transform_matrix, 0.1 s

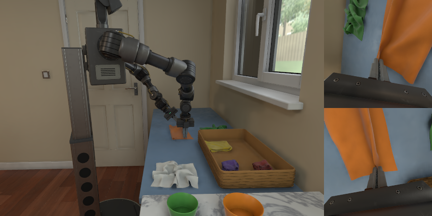R 519 -78 820, 3 9 -100, 95 -31 0, 2. L 591 162 841, 62 -31 -72, -69 22 -69, 2. Base. Camera -49 -1200 1299, 33 92 -22, 94 -35 -2
right matrix: 0.312 0.950 0.033 0.519 0.945 -0.313 0.092 -0.078 0.098 0.003 -0.995 0.820; gripper: 0.002
left matrix: -0.374 -0.692 0.618 0.591 -0.924 0.223 -0.309 0.162 0.076 -0.687 -0.723 0.841; gripper: 0.002
base: 0.000 0.000 0.000

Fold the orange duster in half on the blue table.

right matrix: 0.312 0.950 0.032 0.519 0.945 -0.314 0.093 -0.078 0.098 0.001 -0.995 0.820; gripper: 0.000
left matrix: -0.366 -0.762 0.535 0.586 -0.928 0.250 -0.277 0.165 0.078 -0.597 -0.798 0.834; gripper: 0.000
